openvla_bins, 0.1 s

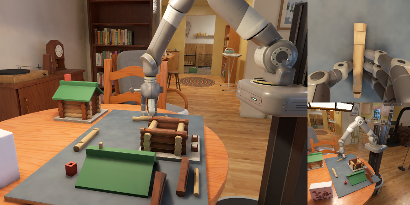R -19 69 1125, -2 96 28, -14 -28 95, 21, tips 0 -24 176, 30 20 178, 0 21 178, -30 21 178. Base. Camera 404, 2 -96 -27

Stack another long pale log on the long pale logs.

128 128 128 128 128 128 31 128 126 128 128 130 128 128 127 128 128 129 128 128 128 128
